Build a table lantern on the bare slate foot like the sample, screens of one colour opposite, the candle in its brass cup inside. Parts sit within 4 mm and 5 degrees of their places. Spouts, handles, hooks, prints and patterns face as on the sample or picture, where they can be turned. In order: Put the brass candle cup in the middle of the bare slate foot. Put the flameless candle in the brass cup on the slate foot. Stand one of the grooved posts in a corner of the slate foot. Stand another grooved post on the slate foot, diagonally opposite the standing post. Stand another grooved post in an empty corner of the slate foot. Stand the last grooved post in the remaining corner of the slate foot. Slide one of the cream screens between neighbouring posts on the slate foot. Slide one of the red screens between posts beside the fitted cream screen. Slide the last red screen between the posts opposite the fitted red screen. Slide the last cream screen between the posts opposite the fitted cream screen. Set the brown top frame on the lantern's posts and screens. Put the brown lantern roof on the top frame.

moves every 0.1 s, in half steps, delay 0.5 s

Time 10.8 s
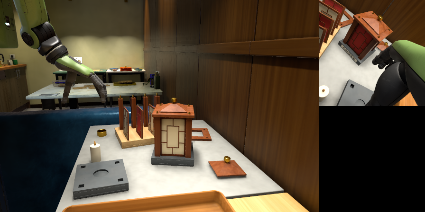C514 R441531423500600500598500520096t515488623i521606624m504606625r487607622e418419381

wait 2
Ri501500500r500489501
Ri502500500m501500500r500458494
Ri502500500m502500500r502437467
Rm502500500r503450448
Rr502478458
Rr501496479
Rr500499493
Rr500500495
B500500503
Rr500501498 B500500511
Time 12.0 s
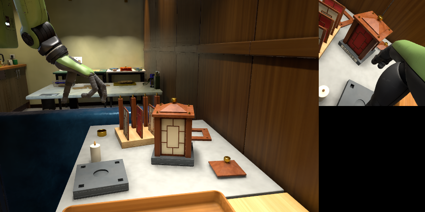C514 R441531423500600500598500520096t515488623i523606624m506606625r490540581e418419381

B500500523
R502500502 B500500534
R502500504 B500500545
B500500554
B500500562
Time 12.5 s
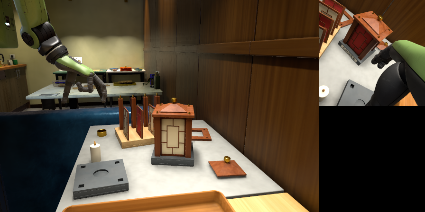C514 R441531423500600500598500520096t515488623i523606624m506606625r490540567e419419382

B500500568
B500500573
R500500502 B500500577
B500500579
R500498502 B500500580
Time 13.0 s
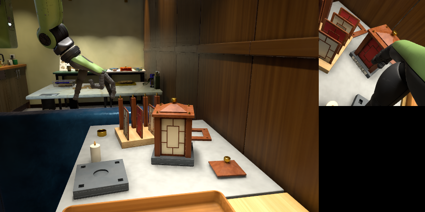C514 R447531441500600500594500535096t515488623i523606624m506606625r490540566e432419400

B500500580
B500500578
B500500573
B500500567
B500500560
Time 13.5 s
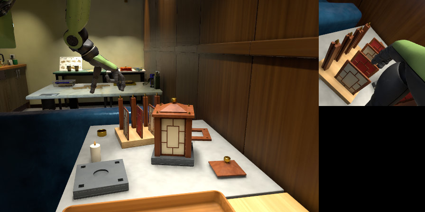C514 R449531475500600500580500559096t515488623i523606624m506606625r490540566e447419432

B500500552
R500500498 B500500542
B500500532
B500500521
R500500498 B500500509
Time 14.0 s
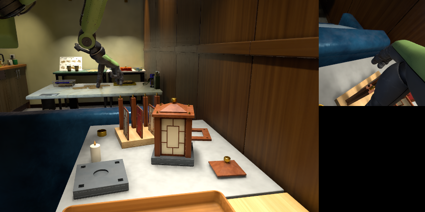C514 R442531507500600500561500579096t515488623i523606624m506606625r490540566e452418464

R500500496
hold
hold
hold
hold
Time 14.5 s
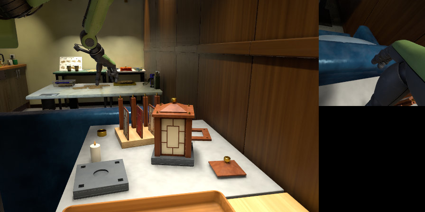C514 R436531521500600500551500586096t515488623i523606624m506606625r490540566e451419477

R498504496498494500500t500506501i500490501m500493500
R497508490496488502500t500512501i500485501m500488500
R497514484494484504500t500512501i501487500m500488500
R495518480494478504500t500512500i501496500m500488500
R494520476494472504500t500505500i500496500m500495500
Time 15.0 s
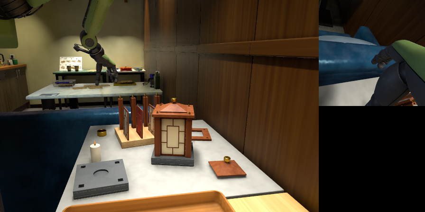C514 R436531521500600500551500586096t515488623i523606624m506606625r490540566e452419476

R492522473496468504500t500505500m500495500
R492524471498468504500t500509500i500494500m500496500r500500499
R492526473500468502500t500502500i500499500m500498500r501500500
R492526475502466500500r500499500
R490526475504466500500r500500501
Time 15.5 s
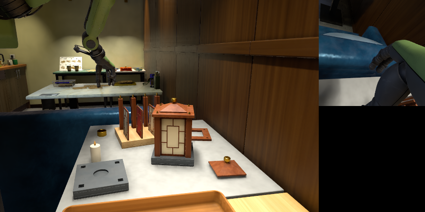C514 R435534517498600495538505592073t515503624i524591625m506591625r490540566e455424465

R490526475504466500500
R490524475506468500500
R494522478506474498500
R495518482504480498500r500500499
R495512488504484498500
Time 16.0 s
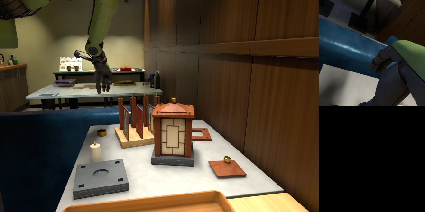C514 R433541510498600494508506599065t515507624i524587625m506587625r490540566e457436447

R497508492502490500500
R498504496
R500500498500498500500
hold
hold
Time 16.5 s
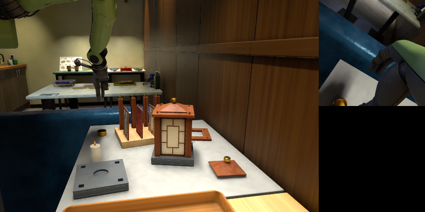C514 R431547504500600499484501599066t515506624i524587625m506587625r490540566e456443437

hold
R498508502e500508500
R498520502e500522500
R500534502e500536500
R500546500e500544496
